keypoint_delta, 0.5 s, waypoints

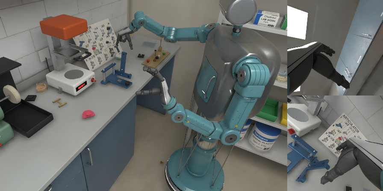R -99 578 1312, 0 100 0, -89 0 46, 71, tips 15 -12 123, 15 104 124, 6 43 75. L 20 467 715, -97 -22 -1, -22 97 -10, 96, tips 15 12 123, 21 -106 124, 4 -106 125. Base. Camera 1703, 3 60 80, 100 -6 0

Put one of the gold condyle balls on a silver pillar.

R500516501470501515531501484t500523501i500478501m500500499 L500500500500500499501500500 B500500500
